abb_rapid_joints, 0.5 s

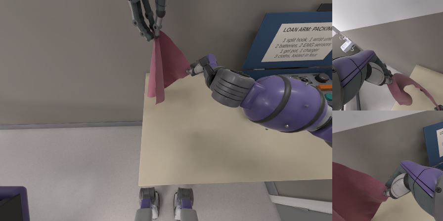R joints 72 50 -66 131 4 -73 129, 527 -90 957, 49 57 -66, 81 -58 9, 0, tips 12 38 125, 18 49 125, 3 47 124, -13 47 122. L joints 152 8 -113 91 99 -99 134, 510 32 1099, 0 -3 -100, -47 -88 2, 0, tips 15 -41 125, 23 -50 126, 5 -49 126, -13 -47 122. Torso joints 421. Base. Head 0 60. Camera 157 0 1285, 50 0 -87, 0 -100 0
T_ROB_R: MoveAbsJ [71.9,50.1,-65.7,130.8,3.8,-72.9,128.5], vmax, fine, tool0;
T_ROB_R: g_MoveTo 0.0;
T_ROB_R: Set_thumb [11.9,38.1,124.7];
T_ROB_R: Set_index [17.7,49.4,125.1];
T_ROB_R: Set_middle [3.5,47.3,124.4];
T_ROB_R: Set_ring [-12.8,47.3,121.8];
T_ROB_L: MoveAbsJ [151.8,8.4,-113.2,90.9,99.1,-99.4,134.1], vmax, fine, tool0;
T_ROB_L: g_MoveTo 0.0;
T_ROB_L: Set_thumb [14.6,-41.0,125.5];
T_ROB_L: Set_index [22.7,-50.1,125.6];
T_ROB_L: Set_middle [4.7,-49.4,126.1];
T_ROB_L: Set_ring [-12.7,-46.9,121.7];
Set_torso [421.3];
Set_base [0.0,0.0,0.0];
Set_head [-0.1,60.1];

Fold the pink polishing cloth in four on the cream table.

T_ROB_R: MoveAbsJ [79.2,52.3,-66.0,132.6,16.9,-75.2,117.5], vmax, fine, tool0;
T_ROB_R: Set_thumb [16.9,58.5,117.5];
T_ROB_R: Set_index [19.4,37.0,120.2];
T_ROB_R: Set_middle [4.1,43.7,122.6];
T_ROB_R: Set_ring [-12.8,48.0,121.8];
T_ROB_L: MoveAbsJ [153.4,13.5,-113.7,101.3,92.3,-94.6,127.6], vmax, fine, tool0;
T_ROB_L: Set_thumb [16.9,-62.7,117.2];
T_ROB_L: Set_index [19.8,-37.3,120.7];
T_ROB_L: Set_middle [4.9,-43.0,122.7];
T_ROB_L: Set_ring [-12.6,-47.6,121.6];
Set_base [-0.2,-0.2,0.0];
